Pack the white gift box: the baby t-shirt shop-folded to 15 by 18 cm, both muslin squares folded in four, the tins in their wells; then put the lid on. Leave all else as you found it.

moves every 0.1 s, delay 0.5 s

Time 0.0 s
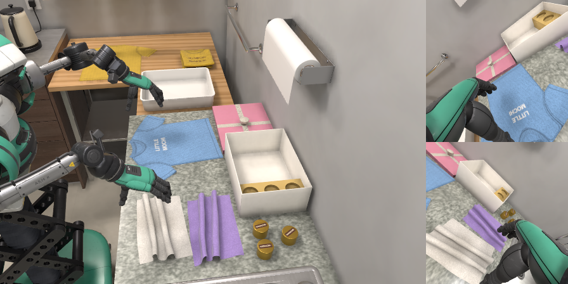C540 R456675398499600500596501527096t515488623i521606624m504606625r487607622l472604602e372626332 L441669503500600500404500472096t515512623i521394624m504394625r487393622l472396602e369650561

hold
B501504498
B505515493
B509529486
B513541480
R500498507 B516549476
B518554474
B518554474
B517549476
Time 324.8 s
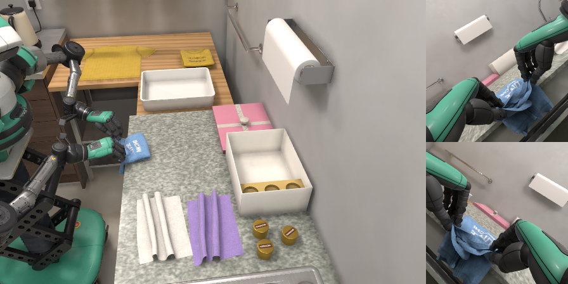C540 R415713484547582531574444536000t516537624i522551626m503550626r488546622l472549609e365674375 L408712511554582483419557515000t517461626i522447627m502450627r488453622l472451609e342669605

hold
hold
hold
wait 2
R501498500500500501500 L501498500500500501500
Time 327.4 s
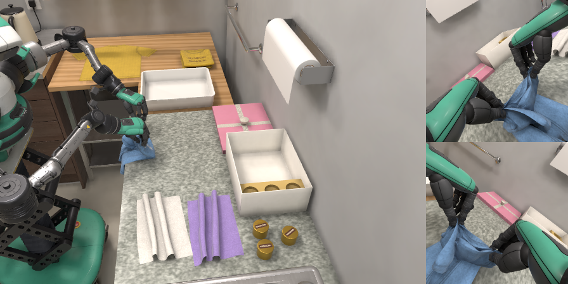C540 R438696488513597522587478544000t516537624i522551626m503550626r488546622l472549609e381659385 L433696516518597481405522522000t517462627i521447626m504450627r488453622l472451609e353650602

R529501506500500501500 L531502506499500501500t504449471i495529485m500516491
R529505505 L530504506t505447469i496531484m501516490
R529504506 L530504506
R528505506 L529505506500499500500t505448469
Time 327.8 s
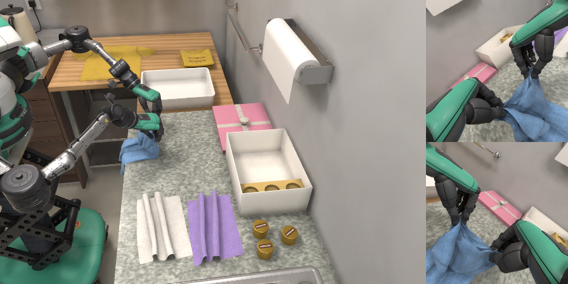C540 R450694490507597522588484545000t516537624i522551626m503550626r488546622l472549609e387658392 L446693519512597481404516523000t518461626i522446627m505449627r488453622l472451609e359647597

R528506505 L529506506
R527509505501501498500 L528509506500500498500
R526513505502501497500 L526513506499500497500
R525515505502500496500 L525515505499500496500
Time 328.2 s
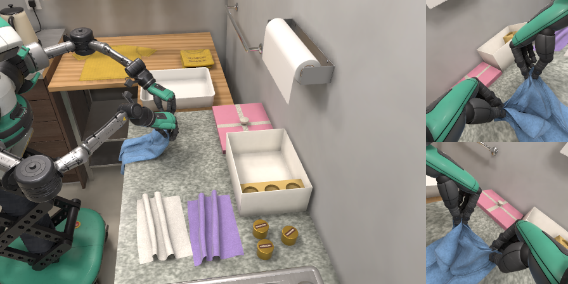C540 R463695493504598522588486545000t516537624i522551626m503550626r488546622l472549609e391657400 L459695521510598480404514523000t517461626i522447627m502451627r488453622l472451609e365648591

R524516504502500496500e504506518 L524516505499500495500e509509485
R522516504502501496500 L522515505499499495500
R520515503502501496500 L520514505499499495500
R518514503501500496500 L517513504499500496500
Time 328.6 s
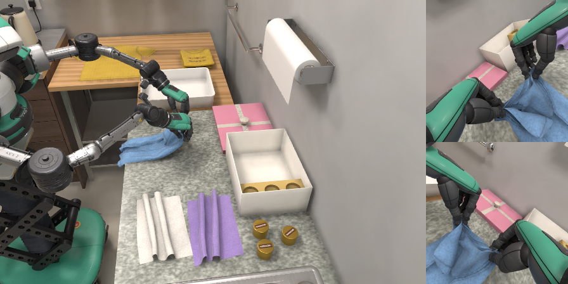C540 R475698495505597522588485545000t516537624i522551626m503550626r488546622l472549609e395659410 L472698524510597480404514523000t518460626i522447627m504451627r488453622l472451609e371651584

R516513503501500496500 L516512503500500496500
R513511503502500497500 L513510502500500496500
R510508502502501497500 L510509502499500497500
R507506501 L507506501499499498500t504451472i496529485m501515491
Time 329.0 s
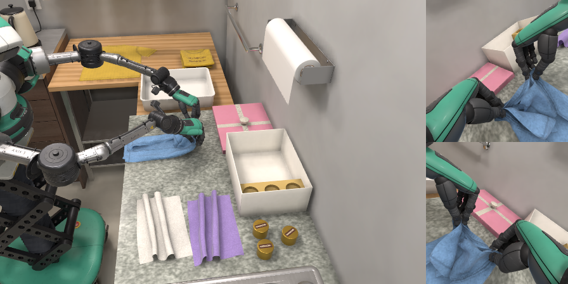C540 R485704497509597525588481544000t516537624i522551626m503550626r488546622l472549609e397662418 L482704526514597478405519523000t518460626i522446627m504451627r488453622l472451609e375656577

R504504501500500498500 L504504501500499498500t502458479i496525488m501512493
L502501500t501465485i497521491m501510494
R500500500 Lt500471488i497519492m500509495
L500499500
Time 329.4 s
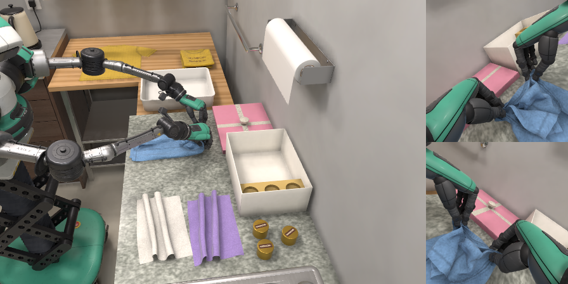C540 R493710498514595527586475544000t516537624i522551626m503550626r488546622l472549609e397666425 L489710527519595478406525523000t518460626i522446627m504451627r488453622l472451609e378661570

hold
hold
hold
hold
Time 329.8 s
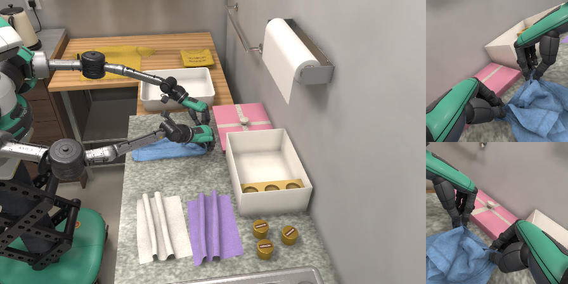C540 R495712499516595528586472543000t516537624i522551626m503550626r488546622l472549609e397667428 L492712528522595477406527522000t518460626i523446627m505450627r488453622l472451609e379663568

R499498500 L499498500
R498495500 L498496500
R497492499500500501500 L497493499500500501500
R496490499 L495490499
R494487499500500501500 L494488499
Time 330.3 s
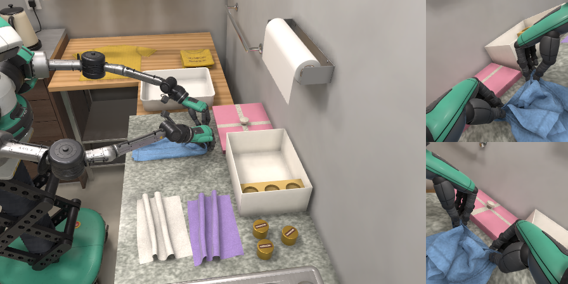C540 R495712499517595528586472543000t516537624i522551626m503550626r488546622l472549609e397667428 L492712528522595477406528522000t517461626i521446627m503450627r488453622l472451609e379663568

R492486499499500501500 L493486499500500501500
R491484498499500501500 L491483498
R490482498 L489482499501500502500
R488480498500500501500e501489487 L488481498
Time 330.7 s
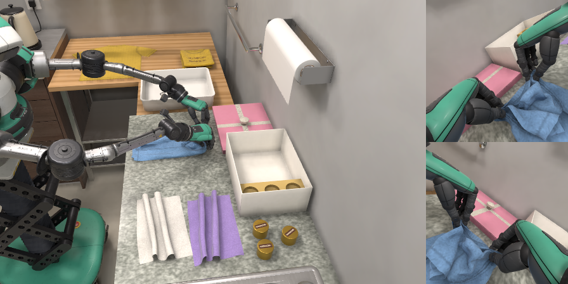C540 R495710499516595528586473543000t516537624i522551626m503550626r488546622l472549609e397666427 L491710528522595477406527522000t517461626i521446627m503450627r488453622l472451609e378662569

R487480498499500502500e500488487 L487480498500501502500
R486479498499500502500e499489487 L486480498500501502500e494485512
R484480498499499502500 L484480497500500502500t501466486i498521491m502510495
R483479497499499502500 L483479497501500502500t501468487i498520492
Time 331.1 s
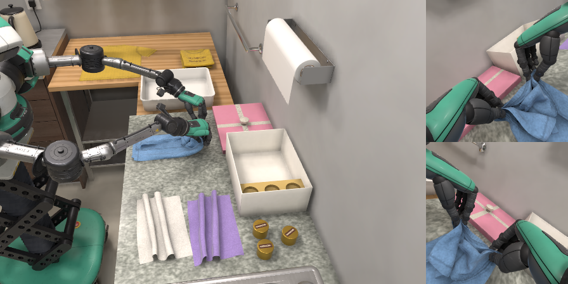C540 R491704498515595527586474543000t516537624i522551626m503550626r488546622l472549609e397664422 L488704527521595477406526522000t517461626i521446627m503450627r488453622l472451609e377659573

R482481497499500502500 L482481497t501469488
R481482497 L481482497500500502500t500465485i497521491m500511494
R480485497 L480484497t501460482i495522490m500512493
R479486497 L479486496t502456478i495525488m500513492
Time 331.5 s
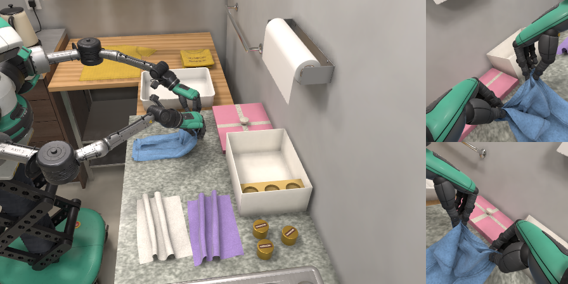C540 R485695497513596526587476543000t516537624i522551626m503550626r488546622l472549609e397659416 L482695527518596478405523522000t517461626i521446627m503450627r488453622l472451609e375653579

R477486497 L477487496501500500500t503453475i496528486m502514492
R476488496499500501500 L476488496t502457479i496526488m503512494
R475491496e494492485 L475491496t503453475i495528486m501513492e488491512
R475495497499500500500 L475496496501500500500t504450471i495530484m502515491
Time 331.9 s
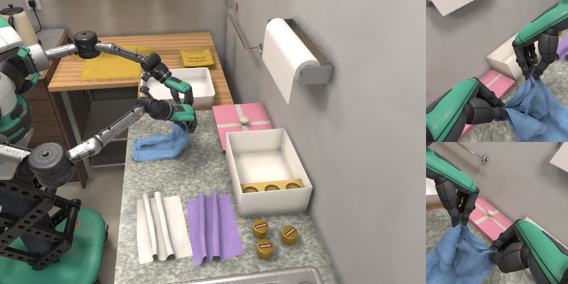C540 R477687496512596525587478544000t516537624i522551626m503550626r488546622l472549609e395656410 L474687525516596478405521522000t518461627i522447627m504450627r488453622l472451609e371648584

R476499496499500499500 L476499496t505448469i495531484
R476506496500500499500 L476505496500500499500t503454476i496528487m501513493
R476510497500499498500 L476510496500501498500t501461482i496524489m502511494
R477513497500499497500 L477514497500500497500t500469487i497520492m501509495
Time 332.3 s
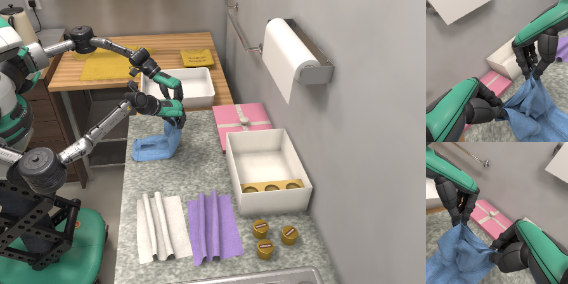C540 R469683495511596524587479543000t516537624i522551626m503550626r488546622l472549609e393654403 L466683524517596479405521522000t518460626i523446627m504451627r488453622l472451609e366645590

R478516496501500496500 L478515497500500496500t500470488i497518492m500509495
R479517496502501496500 L479516497500500496500
R480517497501501496500 L480516496500499495500
R482518497501501495500 L481518497500499495500
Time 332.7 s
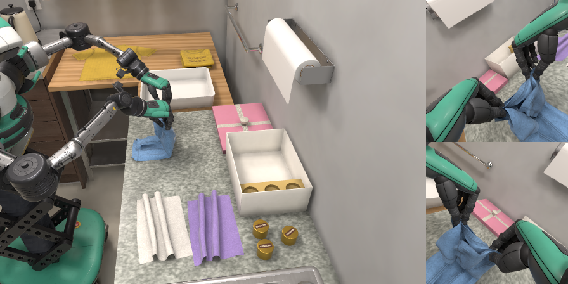C540 R458682493513596524587477543000t516537624i522551626m503550626r488546622l472549609e390653396 L455682522518596480405522522000t518460626i522446627m503451626r488453622l472451609e361644595

R483520497501501494500e491510490 L482520497500499494500i493515494e490511506
R484521498501501494500e491511491 L484521497500499493500
R485520498502501493500e491513493 L485520497500499493500
R487520498502502493500 L487519498500498494500t499469488i492514494
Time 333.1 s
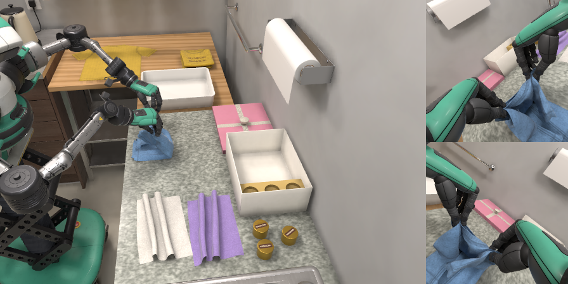C540 R448690491520595525586471542000t516537624i522551626m503550626r488546622l472549609e385657390 L445690521525595480407529522000t519462627i526449626m504451627r488453622l472451609e355647600

R488519499501502494500 L488518498500498493500
R489517499501501494500 L489516499500499493500
R491515498502501494500 L491514499500499494500
R493512499502502494500 L493512499500499494500
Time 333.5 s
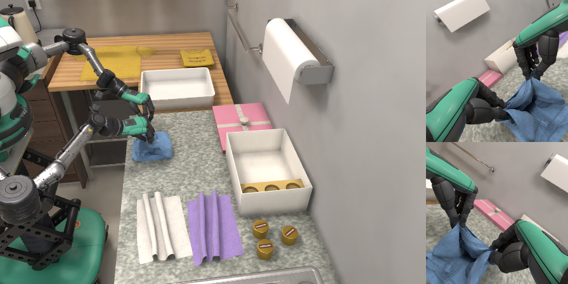C540 R442697490528592526584463541000t516537624i522551626m503550626r488546622l472549609e381662386 L438697519533592481409537520000t519462627i528450626m505451627r488453622l472451609e351653603

R494510499501502495500 L494511499500499495500
R496508500500501497500 L496508499500499497500
R497505500500500498500 L497505499500499498500
hold
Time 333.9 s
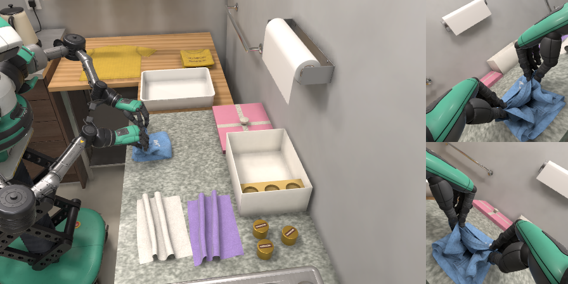C540 R436706490538588528580453538000t516537624i522551626m503550626r488546622l472549609e378669384 L433706519544588482414547518000t518462627i527450626m505451627r488453622l472451609e348660605

hold
R500500500
hold
hold
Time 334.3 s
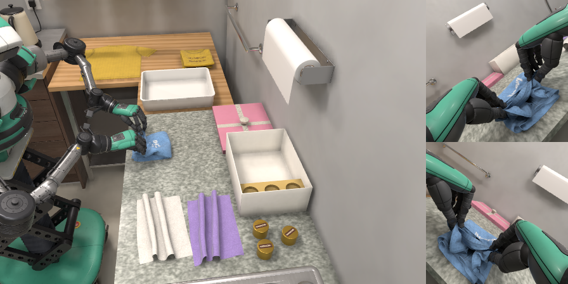C540 R434710489544585528578448535000t516537624i522551626m503550626r488546622l472549609e376673383 L431710518550585483416552517000t518462627i527450626m505451627r488453622l472451609e346665605

R501502500 L501502499
R503505501501500499500 L502504497500500499500
R503507501 L503507496
R503509501501500499500 L503508496500500498500
R502510501 L502509497
R501510501500500498500 L501509497499500499500
R501508500e500503502 L500508498499500499500e502503498
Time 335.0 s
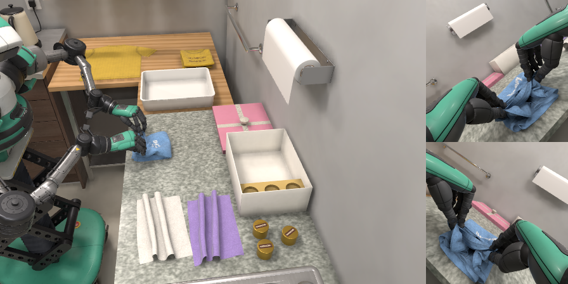C540 R434711489545585528577447536000t516537624i522551626m503550626r488546622l472549609e375674383 L431710518550585483417553517000t518462627i527450626m505451627r488453622l472451609e346666604

R500507500501500499500e500501501 L500507500
L501505500500500499500t500464485i492516493m500510495
Lt501460482i492518492m500511494
R501502500 Lt503456479i492521490m501512493
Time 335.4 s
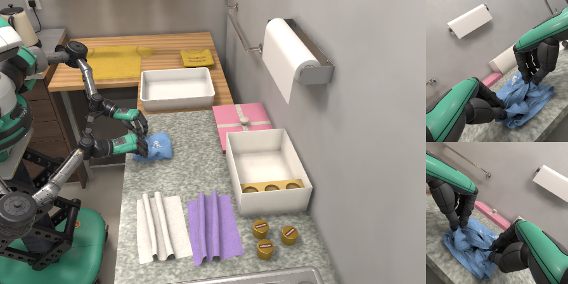C540 R435714490546584530576446535000t516537624i522551626m503550626r488546622l472549609e375676384 L432714517552584483418555517000t518462627i527450626m505451627r488453622l472451609e348668603

Lt505453475i495526487m503513492
Lt506450471i495529485
Lt506448469i494530484m501516490
hold
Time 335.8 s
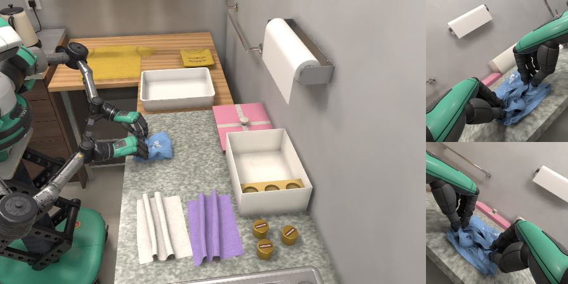C540 R435717490548582530575444535000t516537624i522552626m503550626r488546622l472549609e375677385 L432716516553583482419556516000t517462627i526449626m504451627r488453622l472451609e348669602

R499502500 L499501500m501516491
R498502499 L498501500
R495502499 L495501500
R492502499 L492501500
R490501498 L490500499
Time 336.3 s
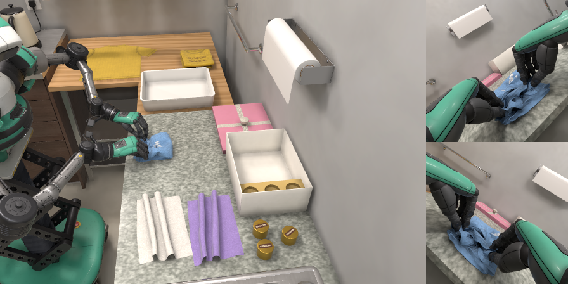C540 R435717490548582530575444535000t516537624i522552626m503550626r488546622l472549609e375677385 L432716516554582482419556516000t517460626i523447627m504450627r488453622l472451609e348670602

R488501498 L488500498
R488502498 L488501498
R489502498 L488501498
R488502499 L489500499
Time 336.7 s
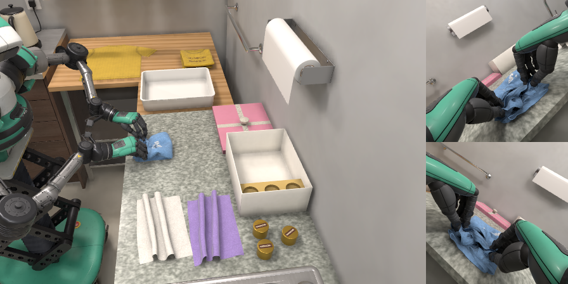C540 R434717490548582530575444535000t516537624i522552626m503550626r488546622l472549609e374677384 L431716516554582482419556516000t516459626i523447627m503450627r488453622l472451609e347670602

R488502499 L489500499
R488501498 L489501499
R489501498 L489501498
R491502498 L491500498
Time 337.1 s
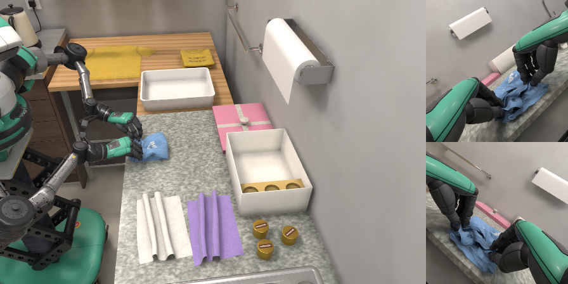C540 R430717489548582530575444534000t516537624i522552626m503550626r488546622l472549609e373678383 L426716515554582482419556516000t516459626i523447627m503450627r488453622l472451609e346670603

R493502499 L494500499e500498501
L497501500
R498502500 L499500500t505452472i495529485m502515491
Lt504458479i495525488m502513493
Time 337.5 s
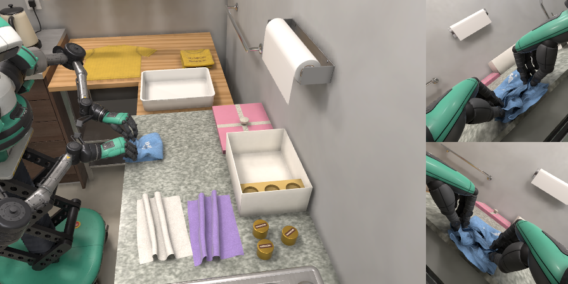C540 R425717489548582530575444534000t516537624i522552626m503550626r488546622l472549609e371678382 L422717515554583482419556516000t516459626i523447627m503450627r488453622l472451609e343671604

Lt503462483i496523490m502511494
Lt503463483
Lt501471488i497519492m501509495
R499499499 L500499500t499471489m497510495
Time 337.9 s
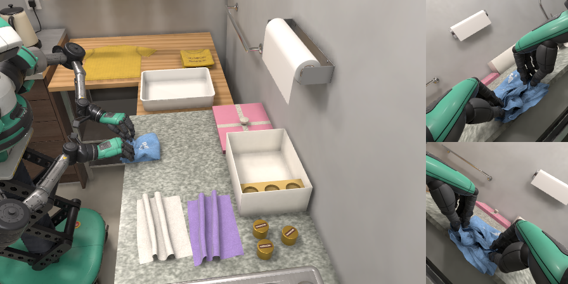C540 R422717489548582530575444535000t516537624i522552626m503550626r488546622l472549609e370679381 L418717514554583482419556516000t516459626i523446627m503450627r488453622l472451609e343671605

R499497499 L500497501
R499495499500501499500 L499494502
R498494499e502495499 L497493501500500499500
R496494498500500499500e500495497 L496494501500499498500
R495495497500500499500 L495496502
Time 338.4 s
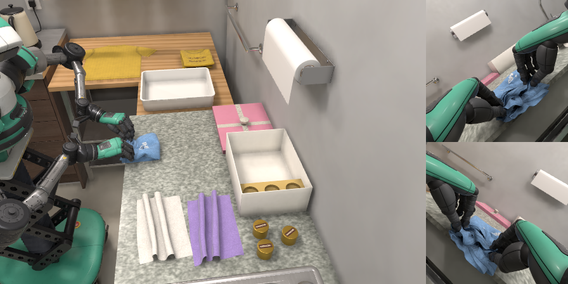C540 R422717489548582530575444535000t516537624i522552626m503550626r488546622l472549609e370679381 L418716514554583482419556516000t519460626i521446627m507450627r488453622l472451609e343671605

R494498497500500498500 L492498501500499498500
R493498498500501498500 L490498501500498498500
R491499498501501498500 L489499501500498498500
R491500498501500498500 L490499500500499498500
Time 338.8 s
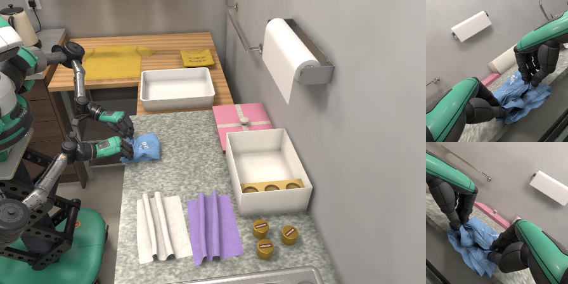C540 R421715488549582530575443534000t516537624i522552626m503550626r488546622l472549609e370678380 L418714515554582482419557516000t518460626i516445627m503452626r488453622l472451609e342670605

R492501497500500498500 L490501500500499498500
R492502497500500498500 L490502500500500498500
R492503498501500498500 L491502500500500498500
R493502498 L492502500
